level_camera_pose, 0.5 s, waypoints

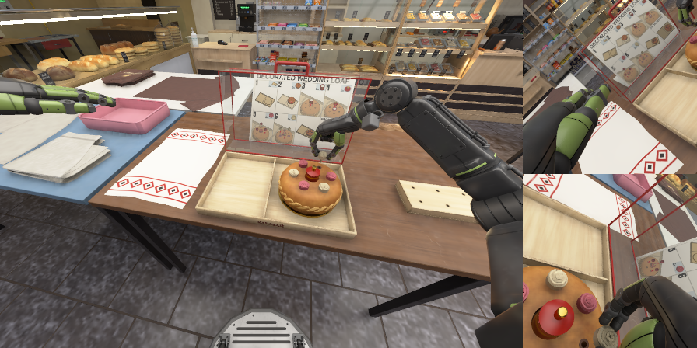R 194 337 433, 0 100 -1, -81 0 58, 23, tips 15 28 124, 23 65 125, 6 67 125, -10 41 60, -21 40 55. L -339 176 256, 9 98 16, -48 18 -86, 29, tips 55 -104 74, 27 -144 96, 4 -153 102, -18 -145 97, -40 -125 83. Base. Camera 478, 0 70 71, 100 0 0
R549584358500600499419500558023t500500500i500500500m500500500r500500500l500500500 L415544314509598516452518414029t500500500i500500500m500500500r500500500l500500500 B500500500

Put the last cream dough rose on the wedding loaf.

R548586357500600499419500558008t500503499i500499500m500498499r500500499
